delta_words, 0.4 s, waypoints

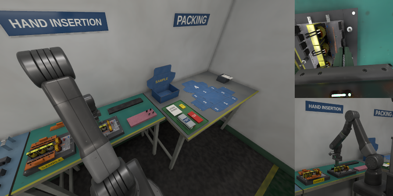R -374 639 496, 0 100 0, -52 0 86, 4. Base. Camera 701, 0 62 78, 100 0 0

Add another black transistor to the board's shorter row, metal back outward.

R down 3 near 1 tipaway 0 open 10 B500500500
